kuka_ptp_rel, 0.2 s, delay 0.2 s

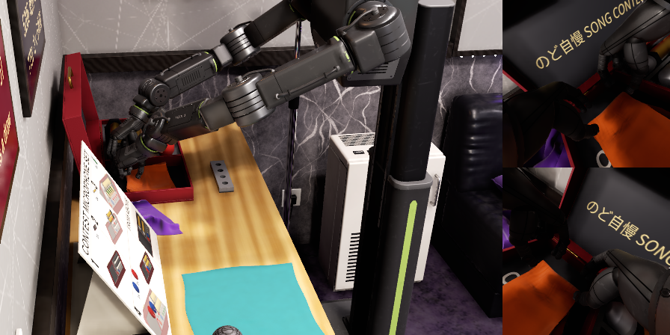R joints 42 32 -59 66 56 -34 18, 615 -162 59, -1 26 -97, 97 22 5, 28, tips 13 19 104, 20 60 105, 5 60 105, -9 34 56, -18 33 50. L joints 65 2 -106 51 41 -28 78, 605 -80 59, -2 -26 -97, -98 19 -4, 29, tips 13 -19 104, 20 -60 105, 5 -60 105, -8 -34 56, -18 -33 50. Torso joints 846. Base. Camera 615 1487 911, -18 -86 -47, -98 19 3

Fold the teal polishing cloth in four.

R: PTP_REL {A1 -0.04, A2 0.14, A3 0.08, A4 0.32, A5 -0.12, A6 -0.17, A7 0.19}
R: GRIP(29.4)
L: PTP_REL {A1 0.01, A2 -0.01, A3 0.11, A4 0.09, A5 -0.02, A6 -0.13, A7 -0.03}
L: GRIP(30.0)
